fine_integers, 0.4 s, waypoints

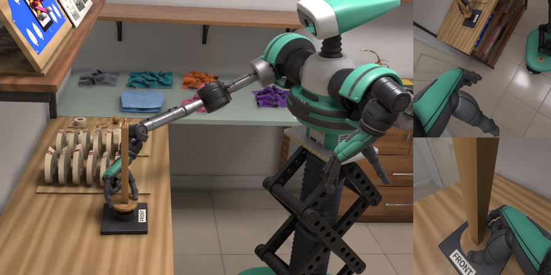R 697 -80 74, -8 51 -86, 100 4 -7, 42, tips 19 7 125, 15 83 125, 6 45 63, -10 43 56, -22 41 51. L 338 494 362, -23 27 -93, -60 72 36, 96, tips 15 12 123, 21 -106 124, 4 -106 125, -13 -107 122, -28 -104 102. Base. Camera 1141 1220 910, -44 -80 -41, -88 46 6
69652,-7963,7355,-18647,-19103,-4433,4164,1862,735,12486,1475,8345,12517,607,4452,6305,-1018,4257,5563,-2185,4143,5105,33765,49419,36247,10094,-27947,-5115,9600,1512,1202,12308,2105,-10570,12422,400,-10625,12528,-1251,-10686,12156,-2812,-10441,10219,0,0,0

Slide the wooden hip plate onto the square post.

69682,-7919,7260,-18670,-19103,-4416,4501,1851,462,12486,1461,8573,12524,608,4460,6306,-1052,4207,5587,-2121,4062,5182,33832,49418,36212,10089,-27940,-5113,9600,1512,1202,12308,2105,-10570,12422,400,-10625,12528,-1251,-10686,12156,-2812,-10441,10219,-2,15,4
